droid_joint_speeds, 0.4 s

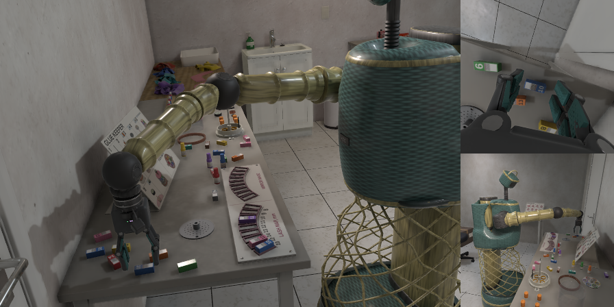R joints 100 -11 70 47 112 82 -32, 875 276 856, 0 0 -100, 100 -8 0, 61. Torso joints 518. Base. Camera 790 1151 1449, -17 -91 -38, -97 22 -9

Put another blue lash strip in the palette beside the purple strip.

[-0.02, 0.00, -0.01, 0.02, -0.01, -0.02, 0.01, 0.46, 0.000, 0.000, 0.000, 0.000]
